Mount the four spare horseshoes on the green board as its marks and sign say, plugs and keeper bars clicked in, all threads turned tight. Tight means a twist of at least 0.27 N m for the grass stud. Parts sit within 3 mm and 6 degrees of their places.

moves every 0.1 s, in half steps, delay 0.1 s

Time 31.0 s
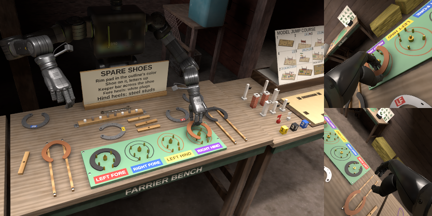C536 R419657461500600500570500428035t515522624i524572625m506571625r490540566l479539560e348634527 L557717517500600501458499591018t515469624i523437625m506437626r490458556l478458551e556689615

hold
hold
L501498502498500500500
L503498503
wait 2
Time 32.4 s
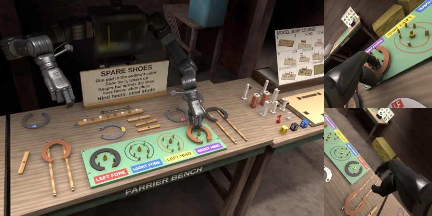C536 R419657461500600500570500428035t515522624i524572625m506571625r490540566l479539560e348634527 L558723517503600497456504590018t515469624i523437625m506437626r490458556l478458551e554691618

hold
hold
Lt501486496i500506498m500508496r500499500
Lt500495499i500502500m500503499r500499500
Lt500501500i500499500m500499500r500501500
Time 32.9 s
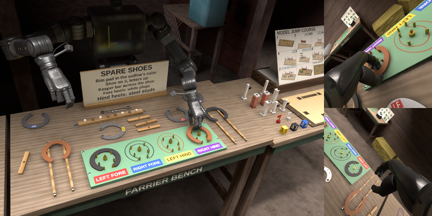C536 R419657461500600500570500428035t515522624i524572625m506571625r490540566l479539560e348634527 L558724517503600497456504590018t515469624i523436625m506437625r490458556l478458551e554692618

Lt500501500r500501500
Lt500502500i500499500m500499500
Lt500503500i500498500m500498500
Lt500506500i500494500m500493499r500500501l500501501
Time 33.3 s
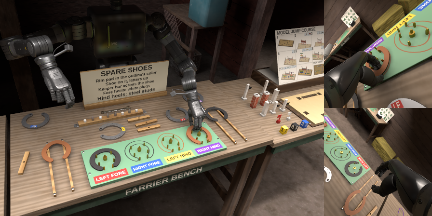C536 R419657461500600500570500428035t515522624i524572625m506571625r490540566l479539560e348634527 L558724517503600497456504590021t515471624i523434625m507435626r490458556l478458551e554691618

R501496502 Lt500508500r500501504l500500503
Lt500508501i500497500m500496500l500501504
Lr500501507
L500496502t501504501l501502504
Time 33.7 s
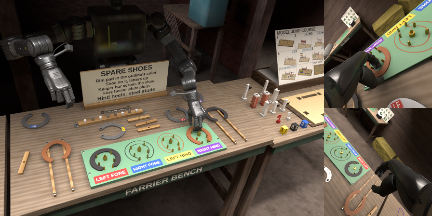C536 R419657460500600500570500428035t515522624i524572625m506571625r490540566l479539560e348634527 L558724517503600497456504590034t515477624i523429625m507428625r490459560l478459554e554691618

L500486502t501501500r500500504
L500470502t500498500r500500502l501501503e512486494
L501448502t500497500
L501432502
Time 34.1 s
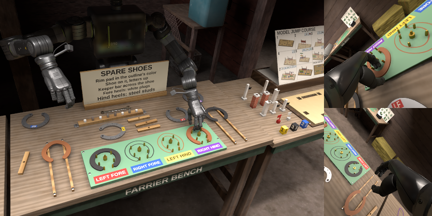C536 R419656460500600500570500428035t515522624i524572625m506571625r490540566l479539560e348634527 L558721517503600497457504590036t515480625i523429625m507428626r490460565l479461558e554691617

L500418502l500500501
L501416502
L501442502
hold
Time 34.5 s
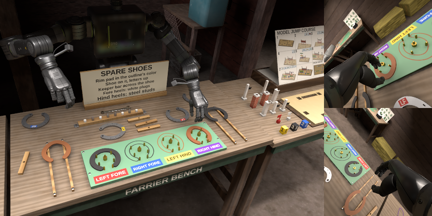C536 R419657460500600500570500428035t515522624i524572625m506571625r490540566l479539560e348634527 L558706517504600497456504590034t515478625i523429625m507428626r490460566l479461559e558686614

hold
hold
hold
hold
Re495488503
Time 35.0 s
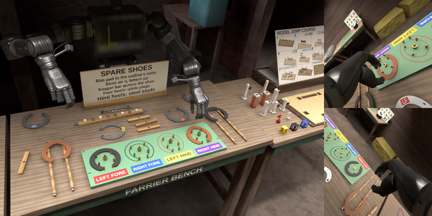C536 R419656460500600500570500428035t515522624i524572625m506571625r490540566l479539560e348634527 L558704517504600497457504590034t515478625i523429625m507428626r490460566l479461560e558685613

Re493476504
Re492470506 Le502498500
Re495470505 Le502498500
Re494472507
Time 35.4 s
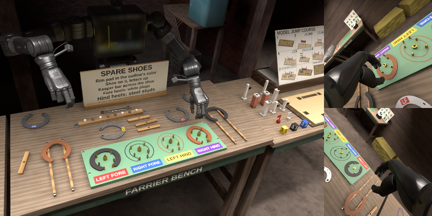C536 R419656460500600500570500428035t515522624i524572625m506571625r490540566l479539560e347630527 L558704517503600497456504590034t515478625i523429625m507428626r490460566l479461560e558685613

Re497468505
Re497472505
Re499472504
hold
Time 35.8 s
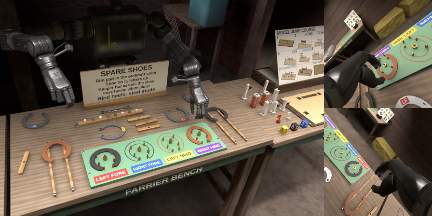C536 R419656460500600500570500428035t515522624i524572625m506571625r490540566l479539560e346625529 L558704517503600497456504590034t515478625i523429625m507428626r490460566l479461560e558685613

hold
hold
R492514508 L501478502500502500500
R482532514500504500500 L503456503500506500500
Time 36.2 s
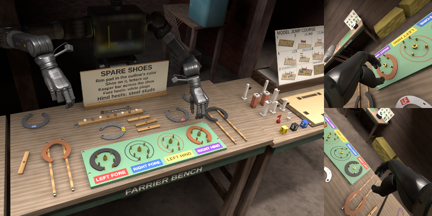C536 R419657460500600500570500428035t515522624i524572625m506571625r490540566l479539560e346622529 L558704517503600497457504590034t515478625i523429625m507428626r490460566l479461560e558685613

R468554521500508500500 L509426506500510500500
R459570527500510500500 L514410511501514502500
R449590533500514500500 L528390521501520502500
R442604538500518500500 L546380531501524502500
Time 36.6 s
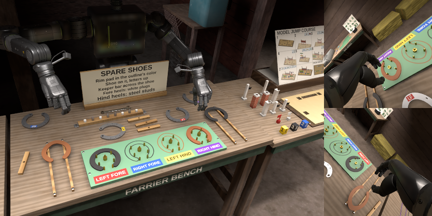C536 R412669465500600500565500424035t515522624i524572625m506571625r490540566l479539560e340626534 L560689518503600498464503593034t515478625i523429625m507428626r490460566l479461560e562680611

R440612539500522500500 L562384543503528503500
R441612540500524500500 L573398550503532503500
R444616538500524500500 L578412553503528503500
R447616535500522500500 L575424550501522502500
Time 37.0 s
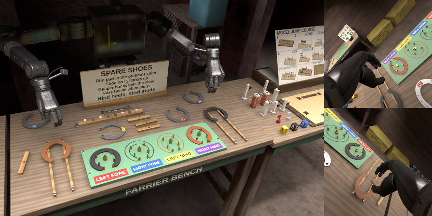C536 R400692472500600500553500415035t515522624i524572625m506571625r490540566l479539560e331632544 L572667526501600499483501599034t515478625i523429625m507428626r490460566l479461560e570668612

R456608529500518500500 L562442543501516502500
R466594521500514500500 L546458531500510500500
R480572514500508500500 L527478518500504500500
R490552508500506502500
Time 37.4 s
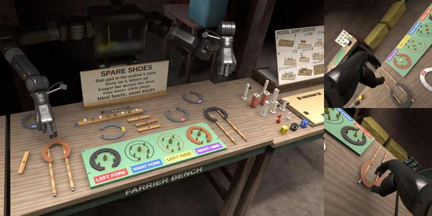C536 R392713477501600501543500410035t515522624i524572625m506571625r490540566l479539560e328634549 L583656534500600500493500600034t515478625i523429625m507428626r490460566l479461560e575659615

R497528503
hold
hold
hold
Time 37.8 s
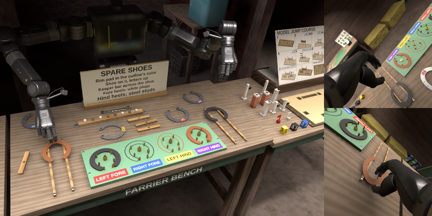C536 R391718477500600500541500409035t515522624i524572625m506571625r490540566l479539560e329636548 L584656534500600500493500600034t515478625i523429625m507428626r490460566l479461560e575659616

hold
hold
R500496500
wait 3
R500506502
R500516502498500500500
R501522504
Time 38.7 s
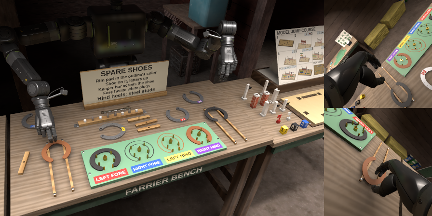C536 R391718477500600500541500409035t515522624i524572625m506571625r490540566l479539560e329636547 L584656534500600500493500600034t515478625i523429625m507428626r490460566l479461560e575659616

R501524504
R501526502e508500485
R500524502
R500516500
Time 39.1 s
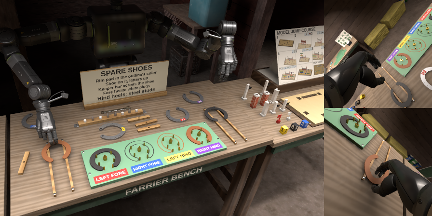C536 R391724478500600500541500409035t515522624i524572625m506571625r490540566l479539560e330636546 L584656534500600500493500600034t515478625i523429625m507428626r490460566l479461560e575659616

R500514502
hold
hold
hold
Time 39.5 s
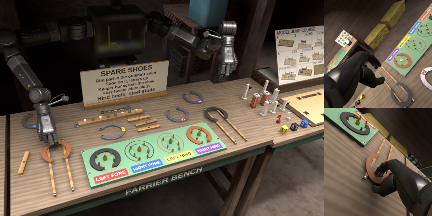C536 R391727477500600500541500409035t515522624i524572625m506571625r490540566l479539560e331637544 L584656534500600500493500600034t515478625i523429625m507428626r490460566l479461560e575659616

Rt500502500i500498500m500497500
Rt500504500i500496500m500495500
Rt500504500i500496500m500495500
Rt500504500i500496500m500495500
Rt500503500i500496500m500495500
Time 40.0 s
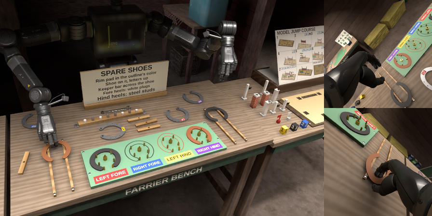C536 R391727478500600500541500409028t515525624i524568625m506567625r490540566l479539560e331637544 L584656534500600500493500600034t515478625i523429625m507428626r490460566l479461560e575659616

Rt500503500i500496500m500495500
Rt500499500i500496500m500500499
Ri500496500m500501499
Ri500496500m500501500
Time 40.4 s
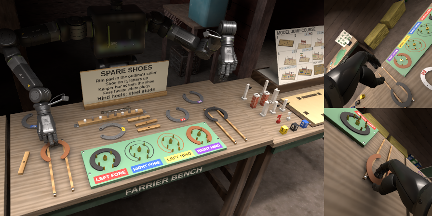C536 R391727478500600500541500409022t515527624i524563625m506564626r490540566l479539560e331637544 L584656534500600500493500600034t515478625i523429625m507428626r490460566l479461560e575659616

Ri500495500
Rt500504500i499499500m500499500
Rt501510498i499497499m500496499r500500498l500501498
Rt501511498r500500497l501500497
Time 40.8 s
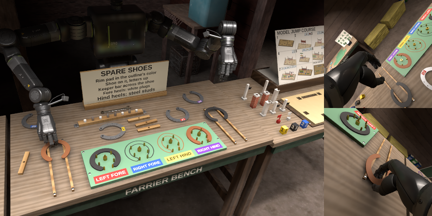C536 R391727478500600500541500409022t515525624i524560626m506565625r490540566l479539560e331637544 L584656534500600500493500600034t515478625i523429625m507428626r490460566l479461560e575659616

Ri499496498m500496498l501500497
Rt501510498i499494498r500500497l501500497
R500488502t501512497i499493498m499495498r500500497
R501474502l500500498
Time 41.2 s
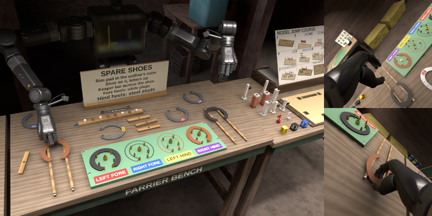C536 R391727478500600500541500409019t515528624i523561625m507563625r491540563l479539556e331637544 L584656534500600500493500600034t515478625i523429625m507428626r490460566l479461560e575659616

R502454500t501514496i499491497m499493498r499500497l500500498
R508442502t501515496m500493498l500500498
R529434507r500501497l500501498
R557434511t502516496
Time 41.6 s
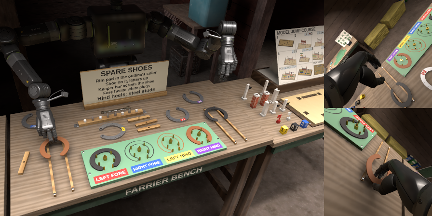C536 R392719478500600500541500409018t515528624i524560625m506563625r490540559l479539553e330635547 L584656534500600500493500600034t515478625i523429625m507428626r490460566l479461560e575659616

R594444518i498491497r500501498l500501499
R620460522t502516495m499493497r499501499l500501499
R636478525t502517495i499490497m499492497e561502422
R640490526t502519494i499489496r500501499l500501499e580506414
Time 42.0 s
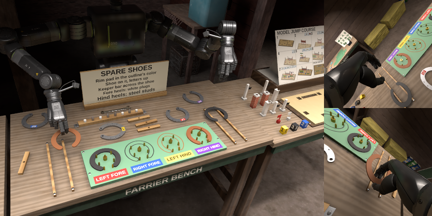C536 R408709481500600500541500409018t515529624i523560625m506563625r490541557l478541552e334635541 L584656534500600500493500600034t515478625i523429625m507428626r490460566l479461560e575659616

R638494526m500491496r500502499e592508415
R639496528e601512419
R637498528e610510425
R635498527
